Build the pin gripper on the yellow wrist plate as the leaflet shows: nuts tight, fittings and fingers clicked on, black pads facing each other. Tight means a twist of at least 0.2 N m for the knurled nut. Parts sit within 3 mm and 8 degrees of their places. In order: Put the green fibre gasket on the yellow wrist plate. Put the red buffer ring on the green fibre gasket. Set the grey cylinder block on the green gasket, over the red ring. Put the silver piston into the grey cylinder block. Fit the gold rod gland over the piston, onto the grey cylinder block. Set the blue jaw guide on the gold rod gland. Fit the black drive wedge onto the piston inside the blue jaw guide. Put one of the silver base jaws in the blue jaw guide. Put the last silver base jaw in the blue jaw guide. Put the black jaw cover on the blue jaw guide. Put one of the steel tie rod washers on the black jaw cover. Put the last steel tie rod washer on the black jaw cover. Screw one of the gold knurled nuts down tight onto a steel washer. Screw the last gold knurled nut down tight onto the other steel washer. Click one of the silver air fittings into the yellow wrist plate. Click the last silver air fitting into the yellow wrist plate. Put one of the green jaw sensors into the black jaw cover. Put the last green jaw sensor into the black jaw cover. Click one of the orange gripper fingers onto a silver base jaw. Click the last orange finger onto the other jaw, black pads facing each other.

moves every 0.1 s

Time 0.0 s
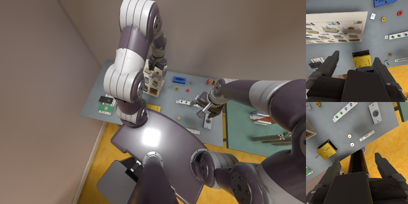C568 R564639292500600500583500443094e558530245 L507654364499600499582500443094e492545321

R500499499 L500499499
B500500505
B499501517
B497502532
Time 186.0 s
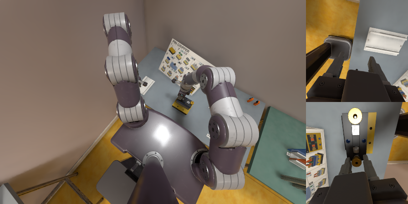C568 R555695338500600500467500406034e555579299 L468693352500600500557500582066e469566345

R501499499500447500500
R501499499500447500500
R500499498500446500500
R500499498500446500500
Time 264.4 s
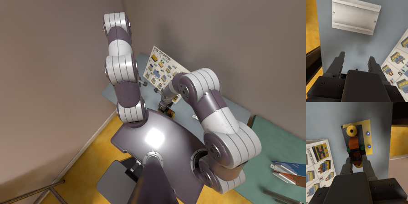C568 R522688315500600500443500418029e534567286 L468693352500600500557500582066e470566345

R509475491
R517482486
R530492479
R541500472
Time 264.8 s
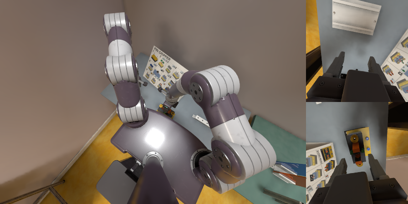C568 R530680310500600500443500418060e540559281 L468693352500600500557500583066e470566345

R548503467
R551504464
R551504464500500499500
R548504465e532498490
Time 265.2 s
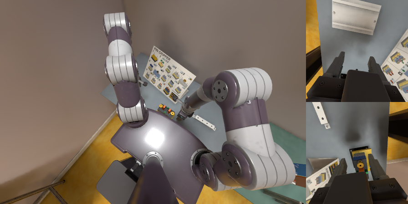C568 R551681295499600501444500417060e553556278 L468693352500600500557500582066e469566345

R539503471
R528502479
R515501489
R505500496
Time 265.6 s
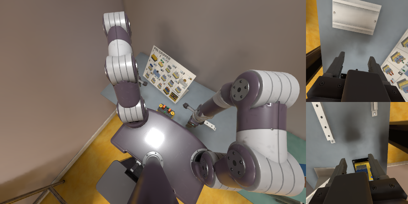C568 R564682286500600500443500418060e562555276 L467692353500600500557500582066e469565345

hold
hold
hold
hold
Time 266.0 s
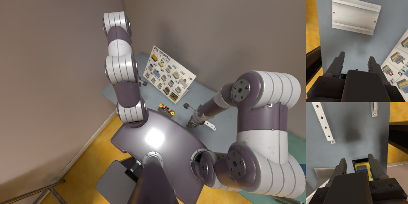C568 R564682286500600500444500417060e562555275 L468692353500600500557500582066e469565345

hold
hold
hold
hold
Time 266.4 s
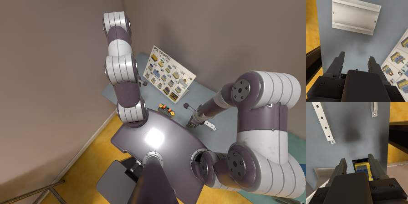C568 R564682286500600500443500418060e562555275 L468692353500600500557500582066e469565345

hold
hold
hold
hold
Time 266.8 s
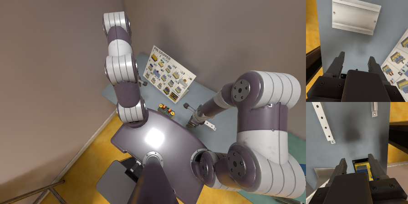C568 R564682286500600500443500418060e562555275 L468692353500600500557500582066e469565345

done
